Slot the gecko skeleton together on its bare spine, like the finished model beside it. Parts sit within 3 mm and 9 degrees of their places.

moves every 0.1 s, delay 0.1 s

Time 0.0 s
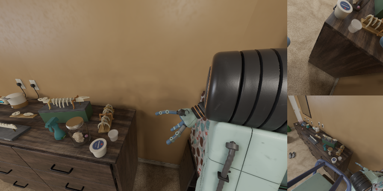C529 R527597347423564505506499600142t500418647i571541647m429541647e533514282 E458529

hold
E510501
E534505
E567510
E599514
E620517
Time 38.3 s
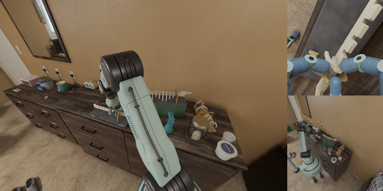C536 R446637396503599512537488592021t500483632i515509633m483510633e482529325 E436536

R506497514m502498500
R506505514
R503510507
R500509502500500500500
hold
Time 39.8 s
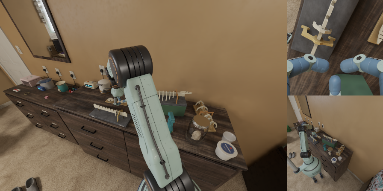C536 R459620403505599512544487589020t500482633i515509633m485509633e488525324 E436536

R545473507501510498500
R546474507500510498500
R547475508500509498500
R548478508501509498500
R549480508501509498500
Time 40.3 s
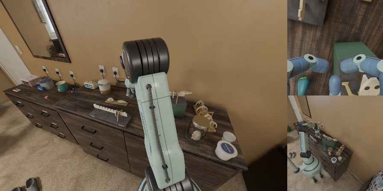C536 R484606406510599512559485579020t500482633i515509633m485509633e498520319 E436536

R549483508501509498500
R551484509501510497500
R553487508501511497500
R553491508501513497500
R552494508501514497500
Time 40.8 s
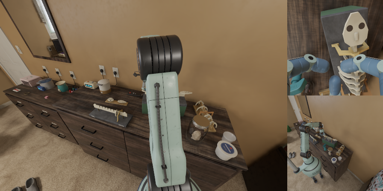C536 R512597410515598512572481566020t500482633i515509633m485509633e506519319 E436536

R552496509501513497500
R553498509501512498500
R553499508501512498500
R553500508501512497500
R552501508501511497500
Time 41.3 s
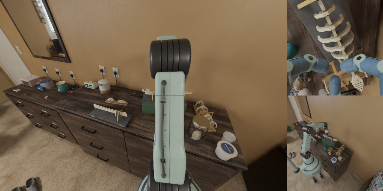C536 R541596415521597508585478547020t500482633i515509633m485509633e515521324 E436536

R553501508501511498500
R553500508502511498500
R553500509502511497500
R553500509501511497500
R553502509501512497500
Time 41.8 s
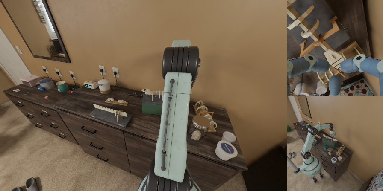C536 R570596419526596506592473528020t500482633i515509633m485509633e526527333 E436536

R553503508501513497500
R551506508502515497500
R546509508502516497500
R544515507501513497500
R544522507501507498500
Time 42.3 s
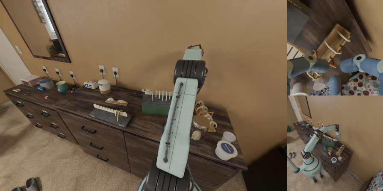C536 R597599423531595500595469502020t500482633i515509633m485509633e540540344 E436536

R541530506501504499500
R534538505501503499500
R526545504500503499500
R518549503500502499500
R511547502501501499500
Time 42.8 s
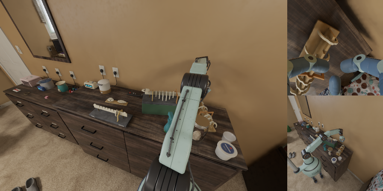C536 R616618426532595497595468494020t500482633i515509633m485509633e553557352 E436536

R504539500501501499500
R501526500
R500512500
hold
hold
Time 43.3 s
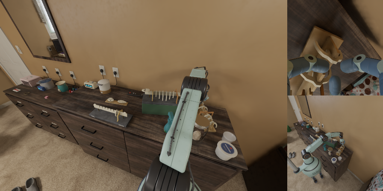C536 R618633426533595498594467493020t500482633i515509633m485509633e555562353 E436536

hold
hold
R500507500
R499514500t500505500i495498500m504498500
R499515500
R500512500t500505500i495497500m505497500
